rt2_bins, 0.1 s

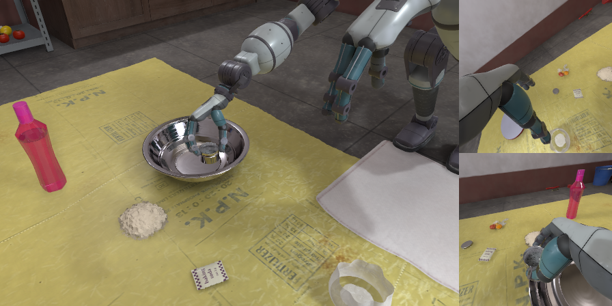R 815 -441 186, 31 50 -81, 86 -51 1, 54, tips 21 20 153, 30 94 155, 5 94 154. L 832 -15 541, 0 0 -100, -100 0 0, 119, tips 21 14 152, 30 -130 154, 6 -130 154. Camera 1333 205 802, -54 -58 -61, -73 69 0

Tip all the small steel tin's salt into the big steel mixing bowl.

0 122 109 127 125 129 127 172 128 128 128 128 128 128 128 128 128 128 128 128 128 128 128 0 128 128 128 128 128 128 128 128 128
